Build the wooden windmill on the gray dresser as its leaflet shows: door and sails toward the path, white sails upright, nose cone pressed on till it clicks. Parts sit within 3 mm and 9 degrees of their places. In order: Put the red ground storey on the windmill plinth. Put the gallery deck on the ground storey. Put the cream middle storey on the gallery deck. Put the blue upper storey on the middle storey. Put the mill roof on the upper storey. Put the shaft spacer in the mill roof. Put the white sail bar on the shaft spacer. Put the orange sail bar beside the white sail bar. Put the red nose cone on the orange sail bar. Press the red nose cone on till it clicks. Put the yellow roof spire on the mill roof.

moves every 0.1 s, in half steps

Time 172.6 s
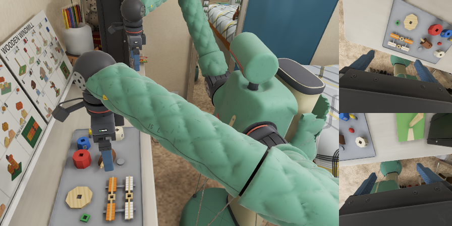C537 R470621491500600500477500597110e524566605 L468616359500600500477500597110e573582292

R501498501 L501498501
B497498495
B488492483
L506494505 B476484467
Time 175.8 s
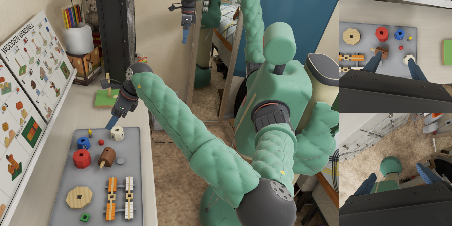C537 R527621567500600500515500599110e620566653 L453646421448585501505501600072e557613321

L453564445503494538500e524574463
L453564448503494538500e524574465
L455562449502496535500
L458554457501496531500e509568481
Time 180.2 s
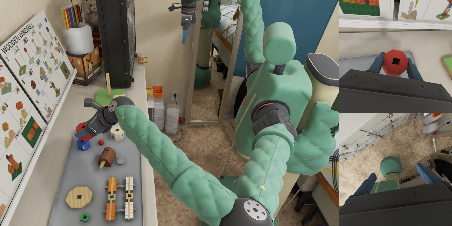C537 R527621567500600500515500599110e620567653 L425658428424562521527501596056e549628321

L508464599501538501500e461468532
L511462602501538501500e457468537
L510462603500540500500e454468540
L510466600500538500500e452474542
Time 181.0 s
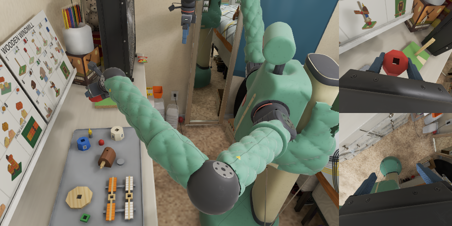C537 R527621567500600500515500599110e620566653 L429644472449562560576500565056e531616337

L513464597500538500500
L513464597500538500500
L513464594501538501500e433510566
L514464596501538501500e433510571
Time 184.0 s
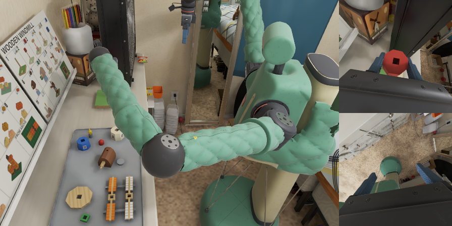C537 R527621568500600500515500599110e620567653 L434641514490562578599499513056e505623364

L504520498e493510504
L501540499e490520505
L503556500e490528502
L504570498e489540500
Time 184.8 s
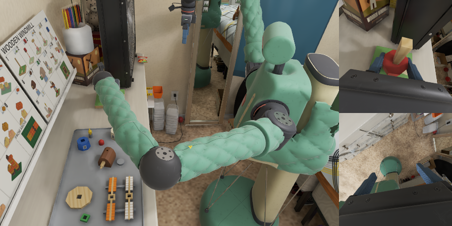C537 R527621568500600500515500599110e620566653 L434669514490562578599499513056e503633361

L503532500e490522507
L503516500e493516504
L503508500e492510509
L503504500
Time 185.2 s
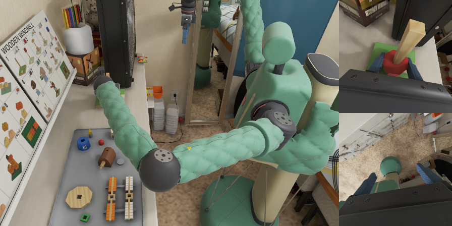C537 R527621567500600500515500599110e620566653 L434673514490562578599499513056e503635361

hold
hold
L504498498500500500511
hold
hold
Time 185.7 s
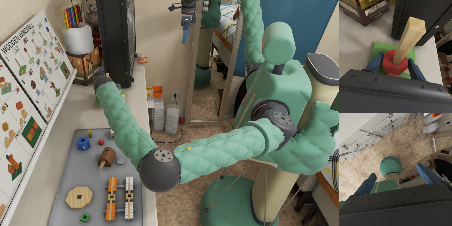C537 R527621568500600500515500599110e620566653 L434673514490562578599499513067e503635361

L501496499
hold
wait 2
L503490491
L505482480
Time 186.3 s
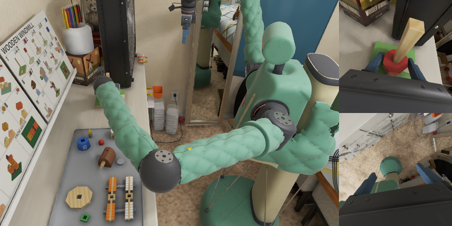C537 R527621568500600500515500599110e620566653 L434672512490562578599499513067e503635361

L507468463
L508458447500500500525
L511450430500496500500e533492459
L509446415499490499500e544484451
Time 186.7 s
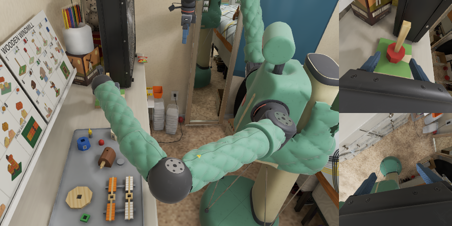C537 R527621567500600500515500599110e620566653 L435665502489562578599499515079e510634352

L507452405496482496500e551484446
L507464397496476493500e558486442
L504472397494470492500e559484446
L503476392493466493500e562482449
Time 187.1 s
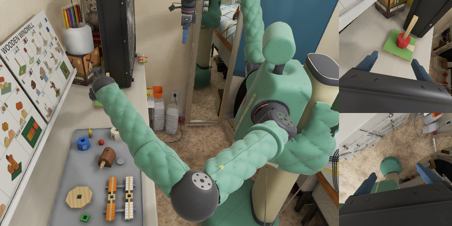C537 R527621567500600500515500599110e620566653 L436656477476566572593495535092e524629338

L503484395493466493500e558492453
L503486392491464492500e557498455
L504490391491464492500e555500459
L505492392491466492500e553506462
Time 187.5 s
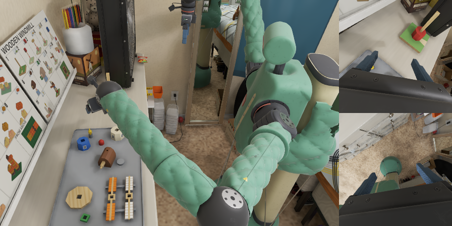C537 R527621567500600500515500599110e620566653 L437654453462571560580493559092e539628327

L505496392491466492500e550512465
L505498392493464493500e550512467
L505502395493466493500e546512472
L505504392491464492500
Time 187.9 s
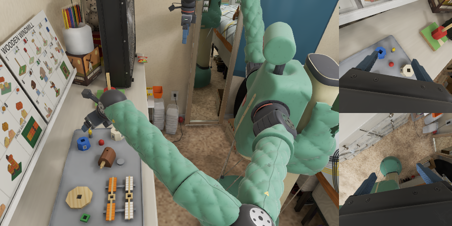C537 R527621567500600500515500599110e620567653 L437654428453576544561492578092e552632318

L505510392491464492500
L505514392491466492500
L507516394493466493500e535522481
L508520392493464493500e538520481
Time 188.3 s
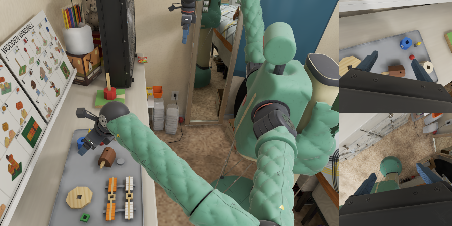C537 R527621567500600500515500599110e620566653 L438658404448581527538494592092e562638312

L510522394491464492500
L508526395493466490500
L508530395493466490500
L508532398493468493500
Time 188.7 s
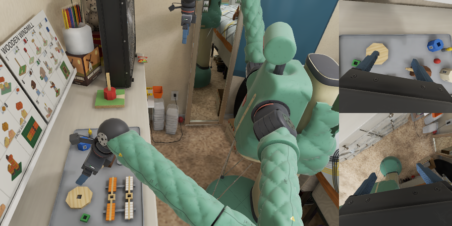C537 R527621567500600500515500599110e620567653 L440665380449585509512497599092e570645308

L503532418493474496500
L497534439494480495500
L495528465497486497500
L494520486
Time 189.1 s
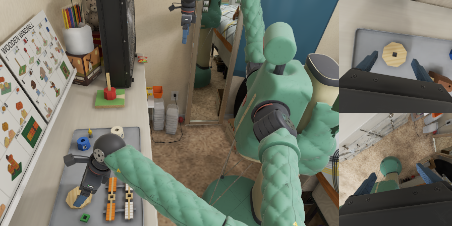C537 R527621567500600500515500599110e620567654 L439672368450587500499499600092e573649307

L497508497
hold
hold
L503496503
hold
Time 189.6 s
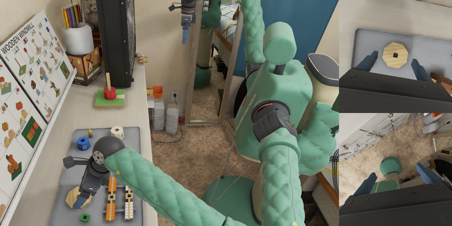C537 R527621567500600500515500599110e620567654 L438674368450587500499499600092e573649306

L501496501499500499500
L499500501
L496508504
L492516503499498501500e486488506
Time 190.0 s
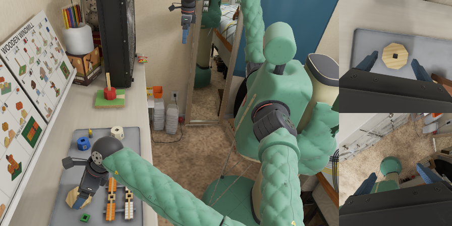C537 R527621567500600500515500599110e620567653 L437675368451587499499500600092e572649307

L486524503
L486522503
L492516503
L496508502
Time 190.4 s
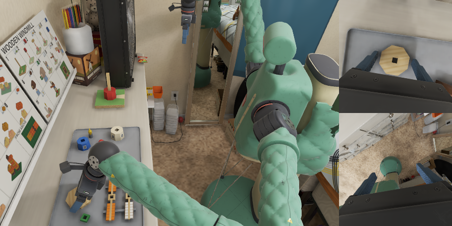C537 R527621567500600500515500599110e620567653 L434680368450587499498501600092e571647307

hold
hold
L504496501500500500476
hold
hold
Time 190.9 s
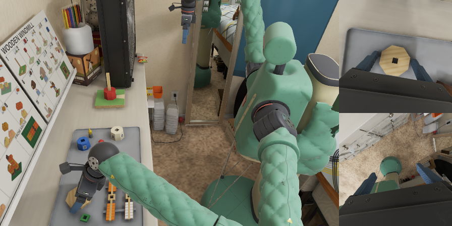C537 R527621567500600500515500599110e620567654 L434681368450587499498500600089e571648308

hold
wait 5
L503494503
L502494504
L502494504
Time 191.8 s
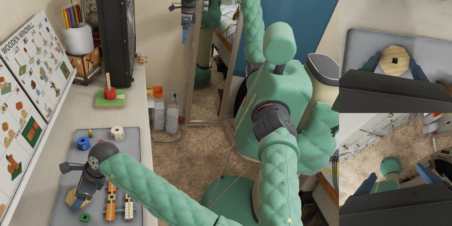C537 R527621567500600500515500599110e620567654 L434681368450587499498500600077e570647308

hold
hold
L503486503
L503472503
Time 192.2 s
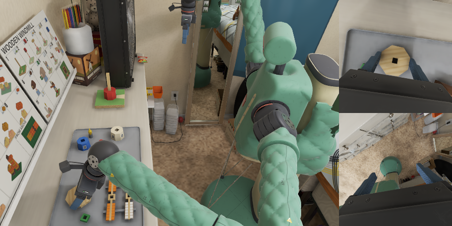C537 R527621567500600500515500599110e620567654 L434680369450587499498500600077e570647308

L503452503
L502434507500502500500
L502424527500508500500
L500422552500514500500e468462516
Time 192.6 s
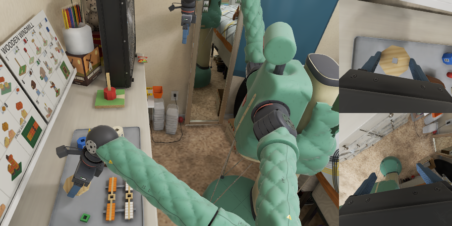C537 R527621567500600500515500599110e620567654 L434665373450587501502500600077e568644309

L499440579500522500500e460454522
L500458599500528500500e454458525
L500472608500530500500e453462527
L500476610500532500500e451464528
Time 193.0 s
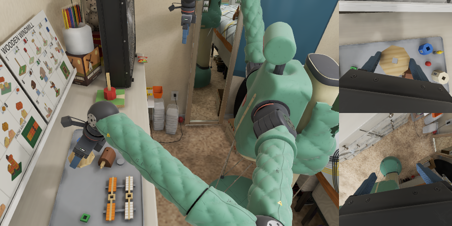C537 R527621567500600500515500599110e620567653 L433657394452587511523501597077e560635313

L502478609500532500500e453462530
L502478606500530500500
L502476609501532501500
L502476609501532501500
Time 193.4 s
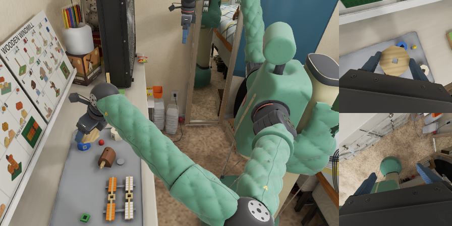C537 R527621567500600500515500599110e620566653 L433653417456587522545501589077e550628320

L502478606500530500500e445464544
L502476609500532500500e443460548
L503476607501532499500e442468550
L502476609503532500500e438472554
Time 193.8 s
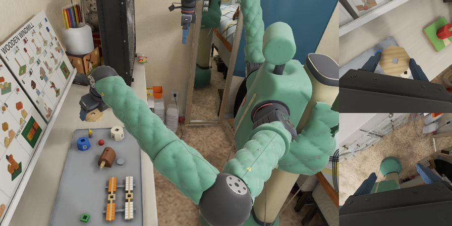C537 R527621567500600500515500599110e620567653 L433649438462587531563500578077e539620330

L502478606501530501500e438474557
L503478607500530500500e440472561
L504478606500530500500e438478565
L503476605501530501500e440480567
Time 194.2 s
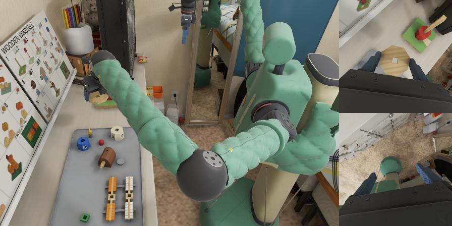C537 R527621567500600500515500599110e620567653 L433644465471587540581500558077e527614342

L503478605501530501500e440482570
L503476605500532500500e437486575
L504478606500532500500e437492578
L504478606501530501500e439494582
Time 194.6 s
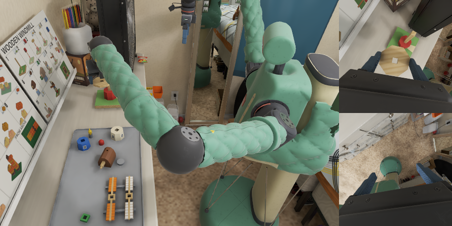C537 R527621567500600500515500599110e620566653 L433640488482587545593500537077e515610357

L503480602500530500500e442494585
L503478599500530500500e443498587
L504490586503524500500e451504575
L503502569503520500500e461510562
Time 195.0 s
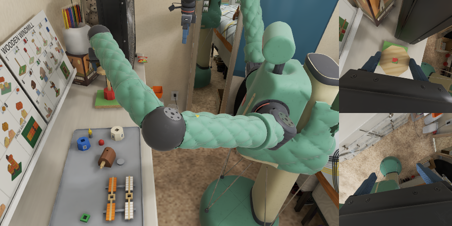C537 R527621568500600500515500599110e620566653 L434638509492587549598499518077e504608374

L503510538501512501500
L505514515500506500500
L503508500
hold
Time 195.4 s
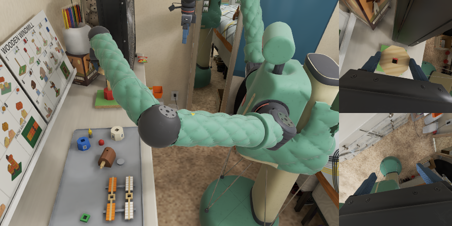C537 R527621568500600500515500599110e620567653 L434641512494587549599499513077e501610378

hold
hold
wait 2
L504498496
L503498494
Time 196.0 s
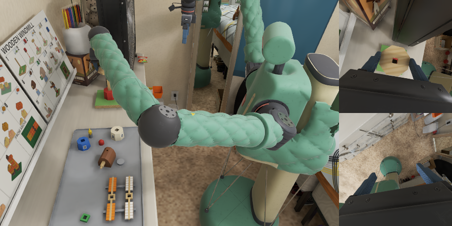C537 R527621568500600500515500599110e620567653 L434641512494587549599499513077e502610378

L503498494
hold
hold
hold
L503502497501500501500
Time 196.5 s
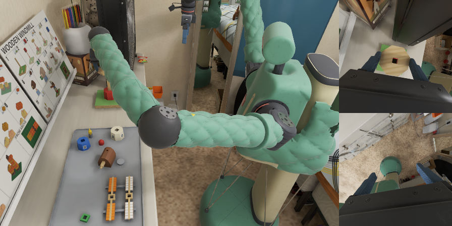C537 R527621568500600500515500599110e620567653 L434641512494587549599499513077e502610377

L504508496
L504510496500500503500
L503512497
L503510500
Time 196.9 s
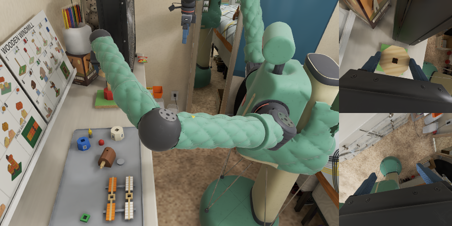C537 R527621568500600500515500599110e620567653 L434643511493587549599501513077e502611376

L503508500
L501504499
hold
hold
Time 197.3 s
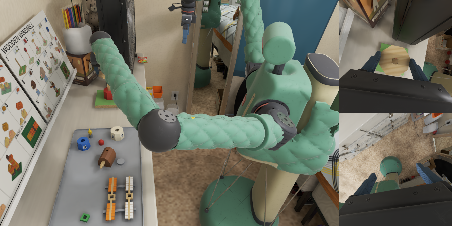C537 R527621568500600500515500599110e620567653 L434645512493587549599501513077e501612376

L503508497
L501520499
L501538499e492516503
L501552499e490522502
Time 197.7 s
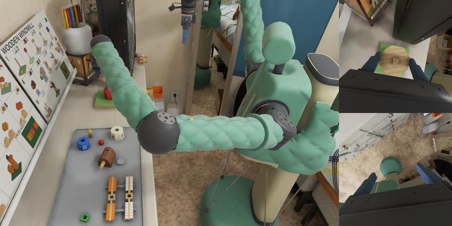C537 R527621568500600500515500599110e620567653 L434650512493587549599501513077e501614375

L501562499e487534499
L501564499e487536499
L501548499e489526503
L501530499e492520503
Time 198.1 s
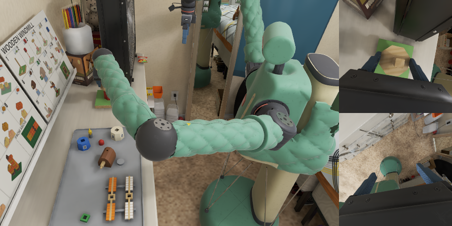C537 R527621568500600500515500599110e620566653 L434663512493587549599501513077e500619374

L504516498e492514506
L503510500e492510509
L501502499
hold
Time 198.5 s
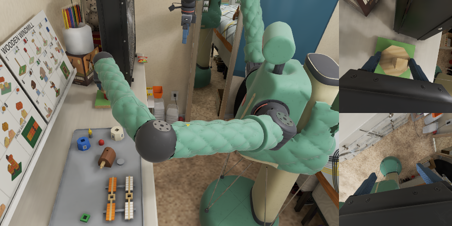C537 R527621568500600500515500599110e620566653 L434666512493587549599501513077e500620374

hold
L501498499500500500511
hold
hold
